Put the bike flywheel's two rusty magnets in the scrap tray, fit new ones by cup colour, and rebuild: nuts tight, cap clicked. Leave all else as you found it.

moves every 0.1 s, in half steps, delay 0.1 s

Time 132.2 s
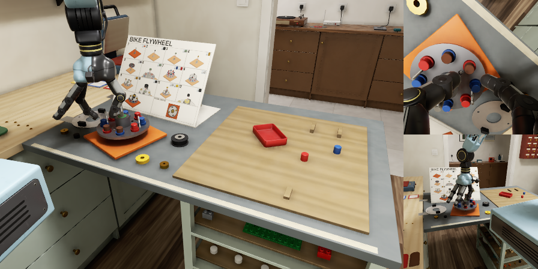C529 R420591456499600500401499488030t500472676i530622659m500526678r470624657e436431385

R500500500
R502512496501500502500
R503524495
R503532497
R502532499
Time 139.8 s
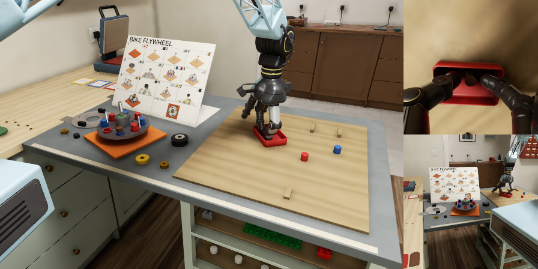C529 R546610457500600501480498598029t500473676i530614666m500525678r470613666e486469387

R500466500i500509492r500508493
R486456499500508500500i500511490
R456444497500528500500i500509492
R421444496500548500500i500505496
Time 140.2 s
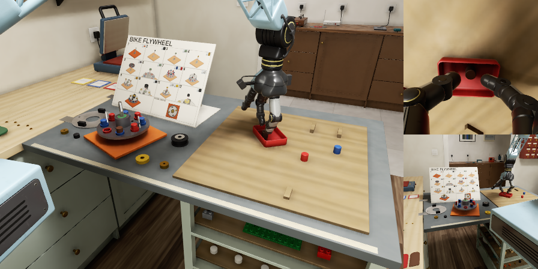C529 R545603456500600502482498598030t500472676i530619662m500526678r470623658e483464385

R392452496498566501500i500505496r500501499
R377462493498578501500i500504496
R373466494498582501500i500502498
R373468494498580501500i500502498
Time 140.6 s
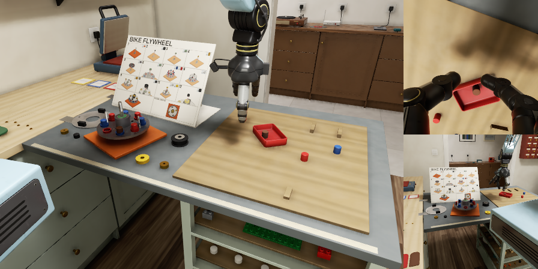C529 R524592455500600502528498596031t500472676i530623658m500526678r470624657e466448387

R377470493498578501500
R380474493497576503500
R384482495497572503500
R387490496498572501500i500503497
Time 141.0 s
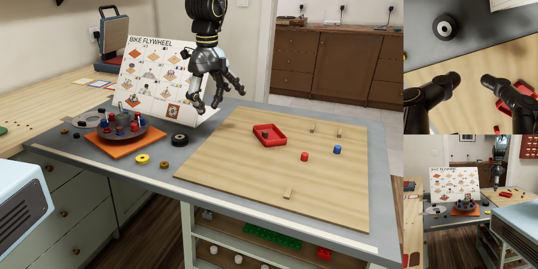C529 R497586454501600502577498563031t500472676i530623659m500526678r470625657e443436388

R386500494497572500500
R386508494498572501500
R387514496498570501500
R390516496498570501500
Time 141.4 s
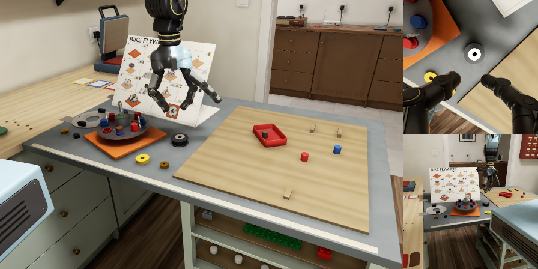C529 R472585453501600501599499513031t500472676i530622659m500526678r470625657e423431389

R390516496498568501500
R391516495498568501500
R394514495499568498500
R405512496499560498500
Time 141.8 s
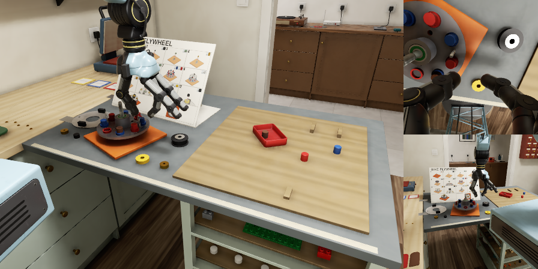C529 R448589452501600500592499462031t500472676i530622659m500526678r470625657e404431391

R421510496500550500500e429508499
R453508497498530501500
R482504500498510501500
hold
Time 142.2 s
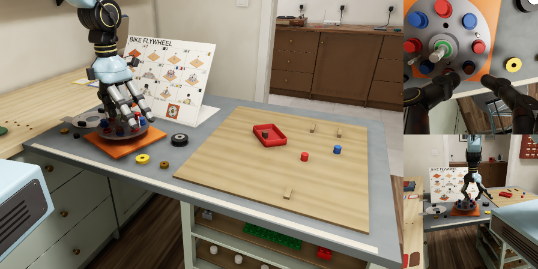C529 R431591451501600499572499431031t500472676i530622659m500526678r470625657e389432391

hold
R504510502500500500500
R505524503
R505532503
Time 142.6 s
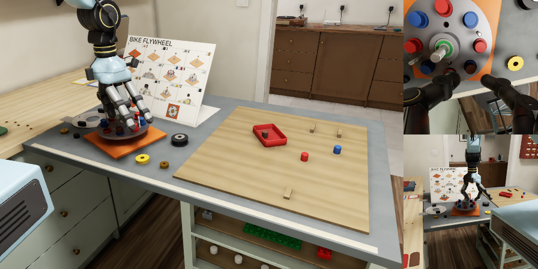C529 R431592451501600499572499430031t500472676i530622659m500526678r470625657e389433392

R504534502
R502530499
R500524500
R502512499
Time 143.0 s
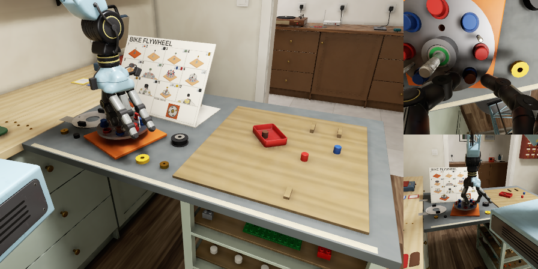C529 R432599452501600499572499430031t500472676i530622659m500526678r470625657e391437396

hold
hold
hold
Rt500502500i500502498m500499500
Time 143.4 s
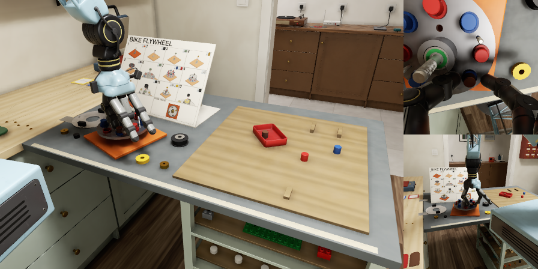C529 R432601452501600499572499430031t500472676i530622659m500526678r470625657e391438397

R500500500t500505500m500496500
Rt500508500m500492500
Rt500510500i500503497m500490500
Rt500503499i500503497m500496499r500499501
Rt500507497i500499500m500490496r500496504
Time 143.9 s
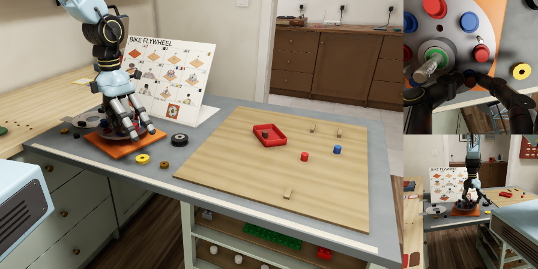C529 R432601452501600499572499430017t500479676i530621660m500519678r470625657e391438397

Rt500511495i500496503m500483492r500493506
Rt500512495i500494505m500482492r500492506
Rt500513495i500495504m500481492r500492506
Ri500496503m500482493r500492506
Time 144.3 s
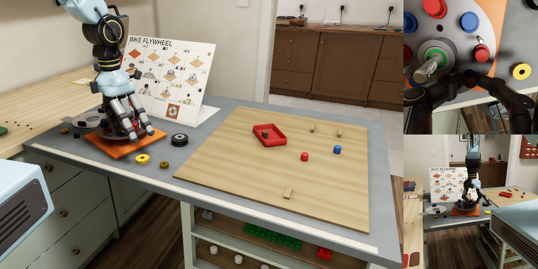C529 R432601452501600499572499430014t500480675i530613667m500517676r470617663e391438397

R500498500500498500500i500496502r500492505
R500484500i500496502r500492505
R502466499i500498501r500492505
R512442498500502500500i500494504r500492505
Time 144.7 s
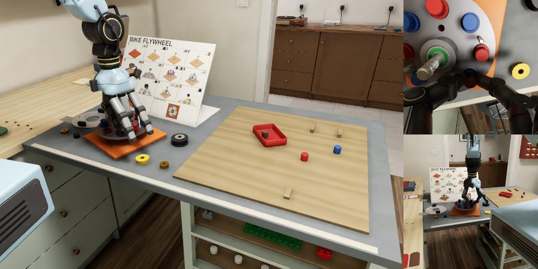C529 R432598452501600499572499431014t500480675i530608670m500517677r470608669e391437397

R528428500500504500500i500492504r500492505
R566436505500510500500i500494503r500491504
R604454507500516500500
R627472509498518501500i500496502r500495502
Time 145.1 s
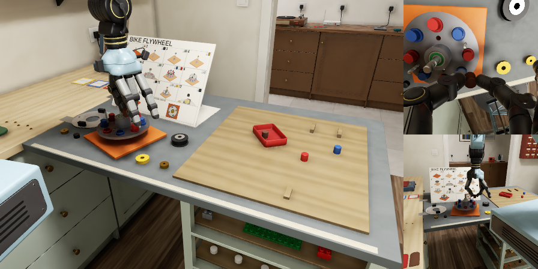C529 R442585452501600500568499427014t500480675i530601674m500517677r470598675e392431390

R631480507498518501500
R632488505500518500500
R630496506502518499500i500497501
R630510506502520499500
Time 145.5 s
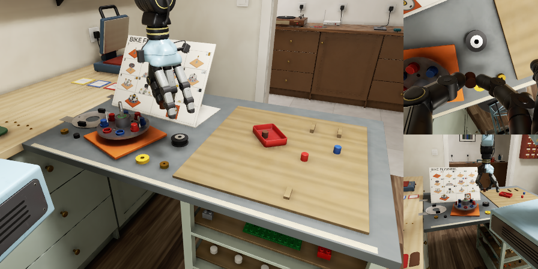C529 R471581454500600499558499418014t500480675i530597675m500517677r470595676e405434394

R629520507500520500500
R629530507500518500500i500499500
R629532507502518499500
R627534506502518499500
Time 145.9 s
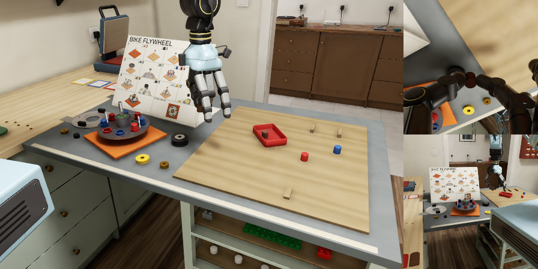C529 R498586455500600498546499411014t500480675i530595676m500517677r470595676e421444403

R627534506502518499500
R627534506502518499500
R627534506502518499500
R626534507502518499500
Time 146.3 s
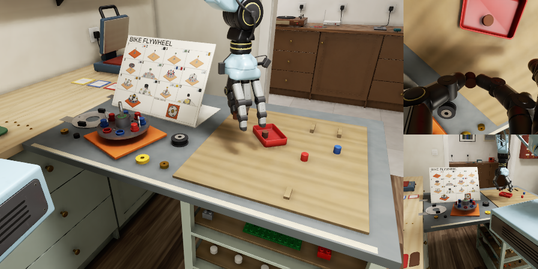C529 R526593456499600498533498406014t500480675i530595676m500517677r470595676e439458410

R623534507503518497500
R604528507503516497500
R579520504502512499500
R542510504
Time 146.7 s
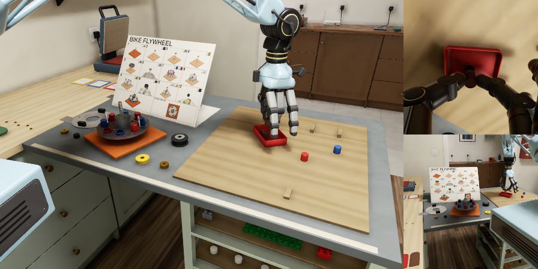C529 R550600457499600498521499402014t500480675i530595676m500517677r470595676e458475412

hold
hold
hold
R500500500502500499500
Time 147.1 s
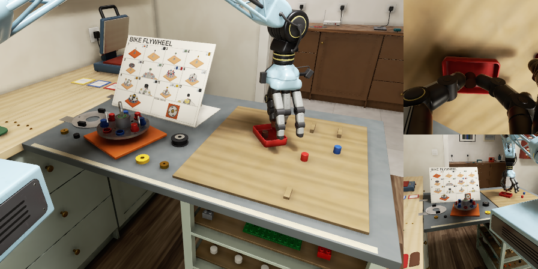C529 R554601458499600499520499402014t500480675i530595676m500517677r470595676e462479412

hold
R498502507500480500500
R493508519499446498500e504506502
R492518525499430498500e506508501
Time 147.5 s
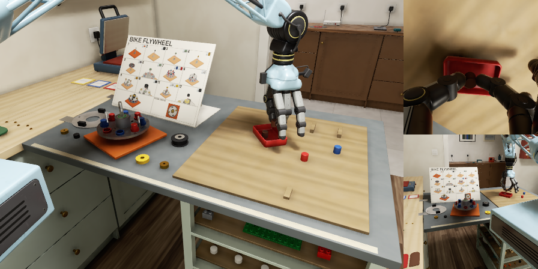C529 R554601459500600499531499405014t500480675i530595676m500517677r470595676e462479412

R491526523502438499500e511512501
R496532514501458502500
R498536504500482500500
R498528501
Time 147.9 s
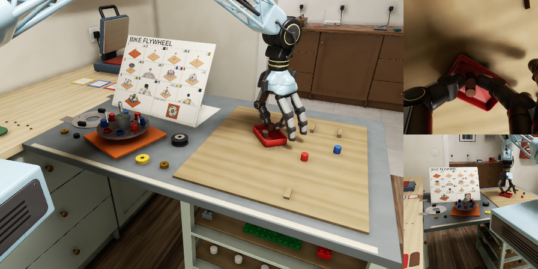C529 R552607463500600499565499424014t500480675i530595676m500517677r470595676e464482412

R498512501
hold
hold
R500500500t500506498m500491497
Rt500499500m500499500
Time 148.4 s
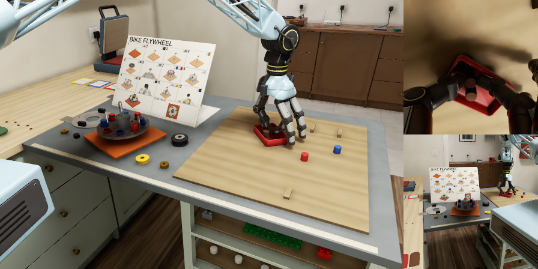C529 R552610463501600499565499424014t500480675i530595676m500517677r470595676e464483413

R500500500500498500500m500501500
Rt500499500
Rt500499500m500501500
hold
Rt500495500m500504500
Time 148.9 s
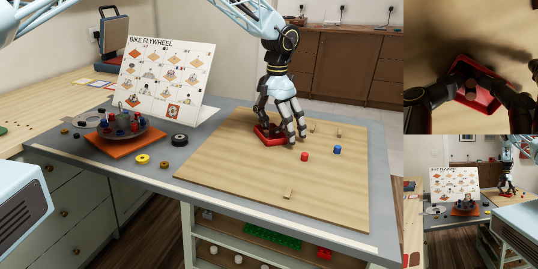C529 R552610463501600499566499425017t500479675i530595676m500519677r470595676e465483412

R500500500t500495500m500505500
Rt500494500
R500496500t500496500m500503500
R500488500t500495500i500512494m500504500r500512494
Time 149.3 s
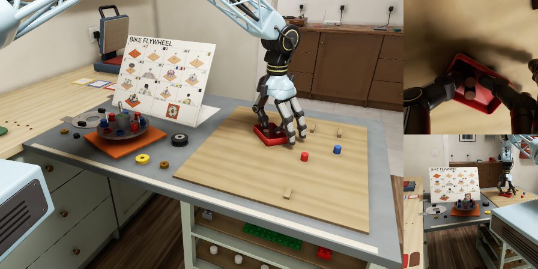C529 R552610463501600499566499425024t500476675i530595676m500523677r470595676e465483412

R500476500t500495501i500517491r500517491
R500466500t500498501i500517490m500502501r500517490
R505462488i500516489r500516489
R516468460i500513490r500513490
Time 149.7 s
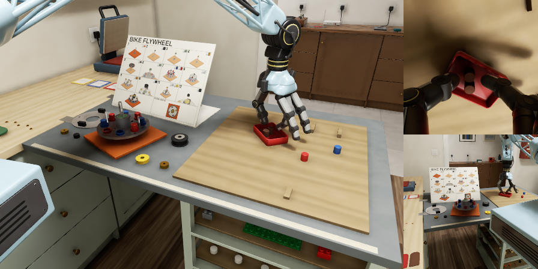C529 R552605463501600499566499425032t500471675i530609669m500526677r470609668e464481412

R528476430t500501500i500510493r500510493
R537488407i500507495r500506495
R542496394r500504497
R542500392i500501499r500501499
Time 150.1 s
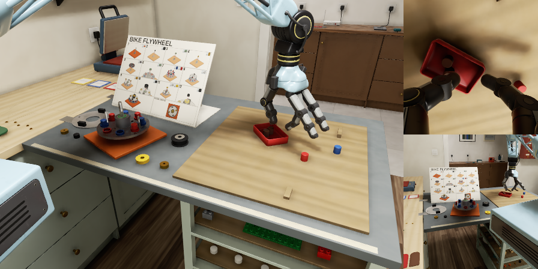C529 R558600450501600499566499425032t500471676i530623658m500526678r470624658e466473406

R540500401r500504496
R531500422r500502498
R522500448i500502498
R509500477
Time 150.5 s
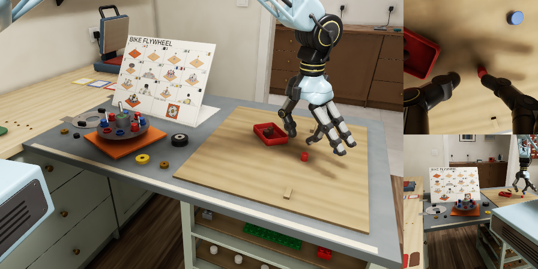C529 R566600429501600500566499425032t500471676i530622659m500526678r470625657e473468398

R502500493
Ri500503497
R500500500500500500500
hold
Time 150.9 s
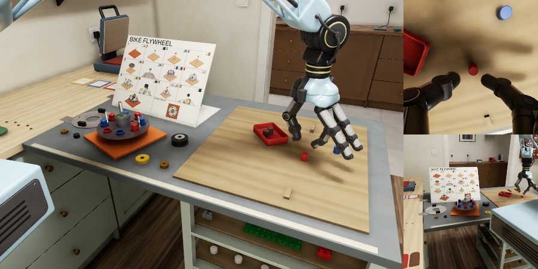C529 R567600426501600499566499425032t500471676i530622659m500526678r470625656e474467397

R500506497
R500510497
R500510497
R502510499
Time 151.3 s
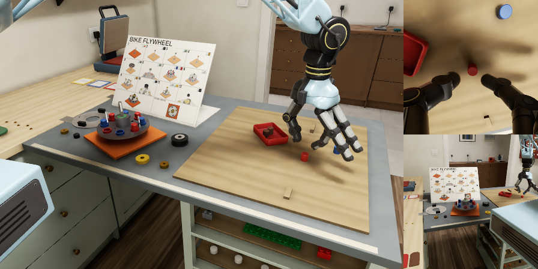C529 R567602425501600499566499425032t500471676i530622659m500526678r470625657e475468397

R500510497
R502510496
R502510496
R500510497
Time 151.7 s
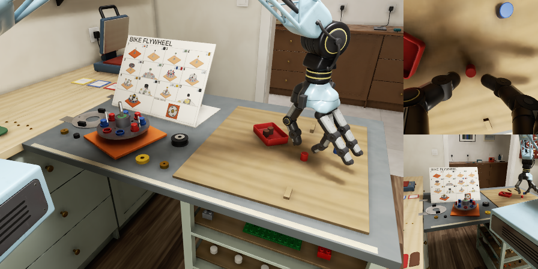C529 R568604424501600499566499425032t500471676i530622659m500526678r470625657e475469397

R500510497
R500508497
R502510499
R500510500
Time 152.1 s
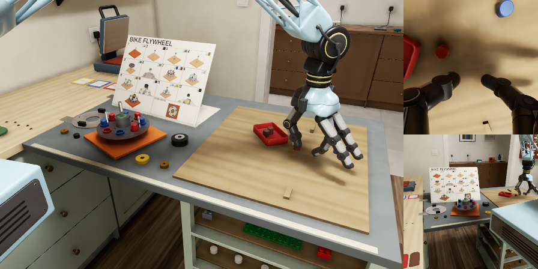C529 R568606424501600499566499425032t500471676i530622659m500526678r470625657e476470397

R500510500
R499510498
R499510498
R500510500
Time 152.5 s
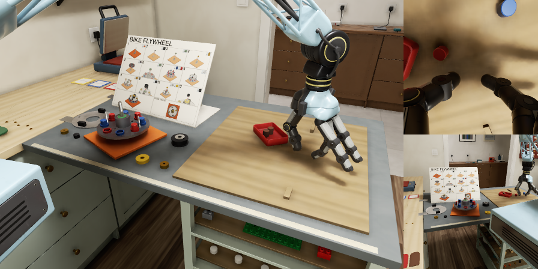C529 R568608424501600499566499425032t500471676i530622659m500526678r470625657e477471397

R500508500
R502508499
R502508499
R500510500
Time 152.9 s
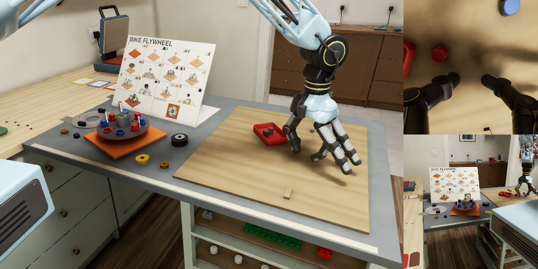C529 R568610424501600499566499425032t500471676i530622659m500526678r470625657e477473398

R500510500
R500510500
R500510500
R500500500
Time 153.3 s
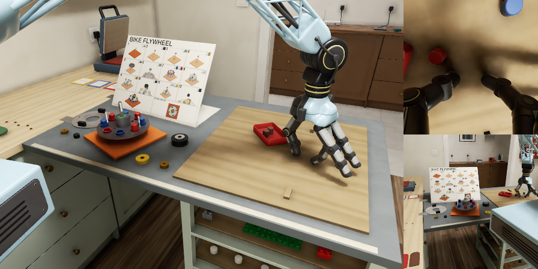C529 R568612424501600499566499425031t500472675i530622659m500526678r470625657e478474398

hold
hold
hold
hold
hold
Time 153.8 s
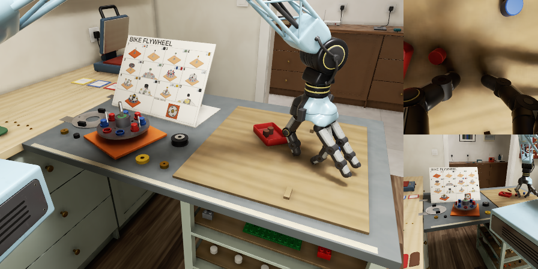C529 R568612424501600499566499425031t500472675i530622659m500526678r470625657e478474398

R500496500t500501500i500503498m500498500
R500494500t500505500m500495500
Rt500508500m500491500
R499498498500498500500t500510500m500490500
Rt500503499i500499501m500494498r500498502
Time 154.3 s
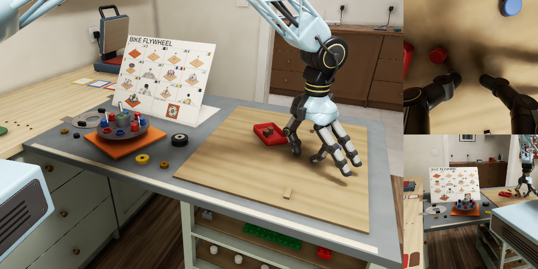C529 R568611424501600499566499425024t500475675i530624657m500522678r470625657e478473398

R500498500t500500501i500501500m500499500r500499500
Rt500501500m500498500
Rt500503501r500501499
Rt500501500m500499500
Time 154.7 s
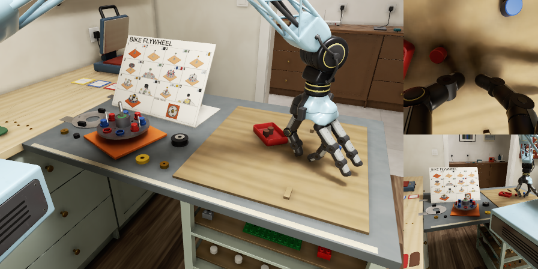C529 R568611424501600499567499425015t500479676i530625656m500517678r470623658e478473398

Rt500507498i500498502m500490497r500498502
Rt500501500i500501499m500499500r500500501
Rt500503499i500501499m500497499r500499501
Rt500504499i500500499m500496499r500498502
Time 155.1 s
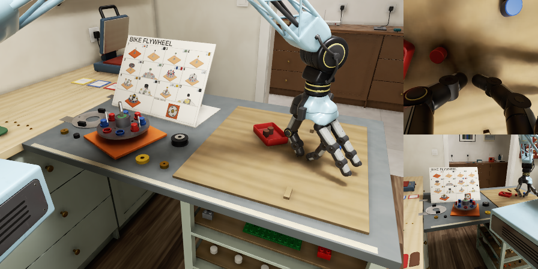C529 R568611424501600499567499425004t500483675i530623659m500511676r470623658e478473398

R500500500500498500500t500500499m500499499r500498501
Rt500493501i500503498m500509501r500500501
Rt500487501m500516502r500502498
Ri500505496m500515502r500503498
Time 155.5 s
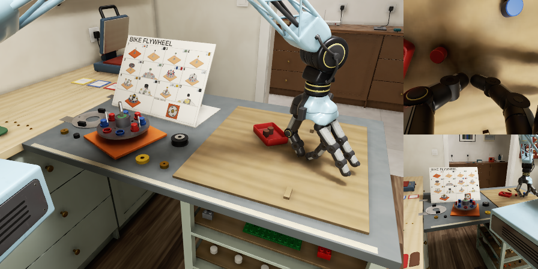C529 R568611424501600499567499426004t500484675i530620661m500511676r470622659e478473397

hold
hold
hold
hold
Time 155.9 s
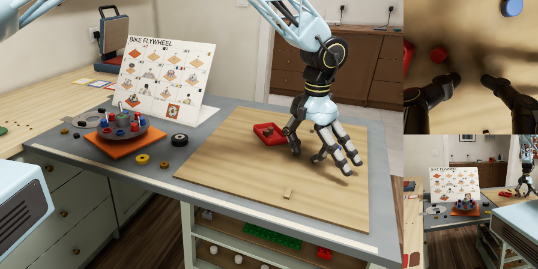C529 R568611424501600499567499426030t500472676i530625657m500526678r470625657e478473397

R500490500
R500480500
R500468500
R500466500
R500478500
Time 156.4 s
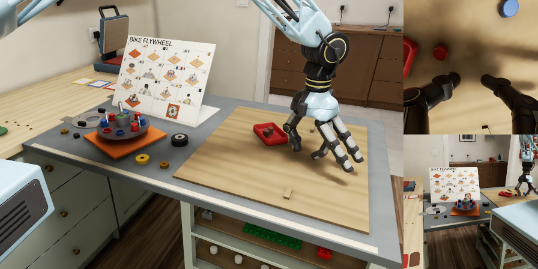C529 R568607424501600499567499426031t500472676i530625657m500526678r470625657e477471397

R499492498
hold
hold
hold
R500500516500464500500
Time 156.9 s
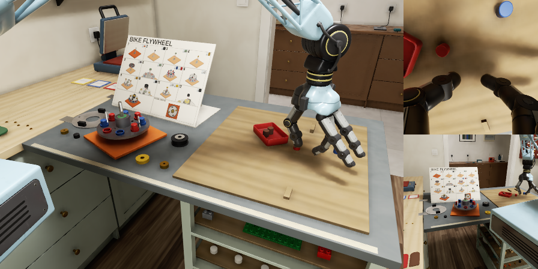C529 R568605424501600499567499426031t500472676i530625657m500526678r470625657e476469396

R498498533500426500500
R500496537500412500500
R497498537500412500500
R500498537500412500500
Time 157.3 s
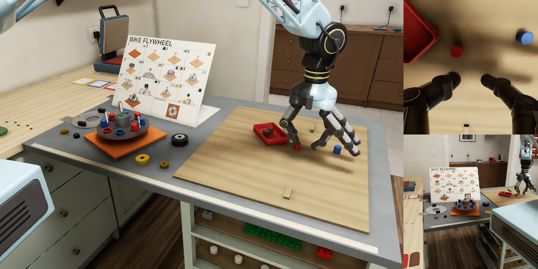C529 R568604429501600500592499461031t500472676i530625657m500526678r470625657e479469394

R498498538500412500500
R498498535503414500500
R498498533503424500500
R500498518500454500500
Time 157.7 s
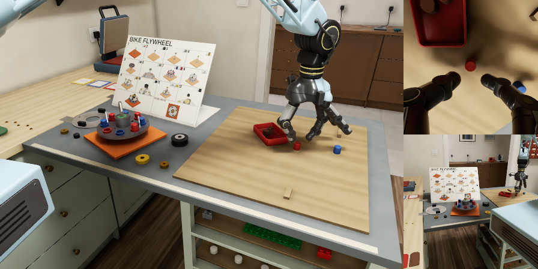C529 R567604437501600500596499527031t500472676i530625657m500526678r470625657e483469390

R498500507500484500500
hold
hold
R500500500
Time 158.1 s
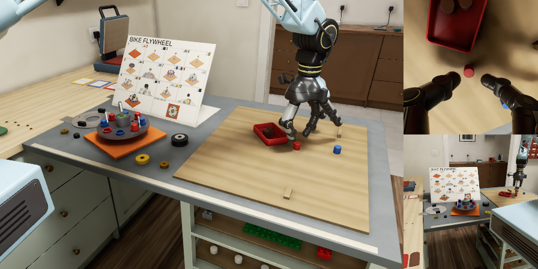C529 R567604440501600501589499546031t500472676i530625657m500526678r470625657e484470389

R498504501
R500506500
R500510500
R498510501
